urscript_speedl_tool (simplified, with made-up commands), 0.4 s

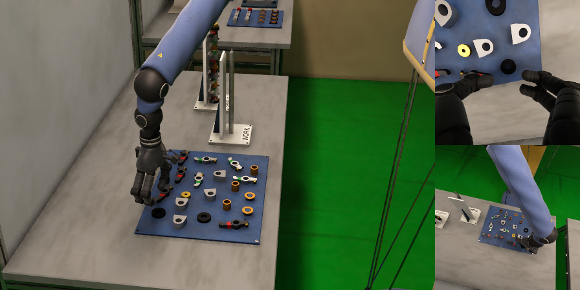R -186 954 1332, 1 100 0, -41 0 -91, 48, tips 0 -36 159, 15 35 161, -15 35 161. Base. Camera 1022, 0 51 86, 100 0 0

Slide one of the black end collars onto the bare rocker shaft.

speedl(in_tool([-0.001, 0.000, 0.015, 0.00, 0.00, 0.00]), a=5)
rq_move(174)
set_thumb([0.000, 0.000, 0.000])
set_index([0.000, 0.000, 0.000])
set_middle([0.000, 0.000, 0.000])
set_base([0.000, 0.000, 0.000])
